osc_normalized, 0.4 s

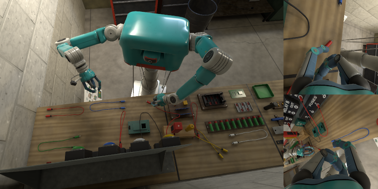R 432 -281 1110, 43 43 -79, -73 -35 -59, 0, tips 0 22 80, 15 0 123, 0 -7 98, -15 0 123. L 362 59 924, -14 -58 -80, -19 -77 60, 0, tips 0 -22 80, 15 0 123, 0 8 98, -15 0 123. Base. Camera 755 34 1860, -41 -6 -91, -17 98 1

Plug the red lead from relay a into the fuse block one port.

[0.000, 0.000, 0.000, 0.000, 0.000, 0.000, 1.00, 0.000, 0.000, 0.000, 0.000, 0.000, 0.000, 0.000, 0.000, 0.000, 0.000, 0.000, 0.000, -0.006, -0.013, -0.149, 0.000, 0.002, -0.013, 1.00, 0.000, 0.000, 0.000, 0.000, 0.000, 0.000, 0.000, 0.000, 0.000, 0.000, 0.000, 0.000, 0.000, 0.000, 0.000]
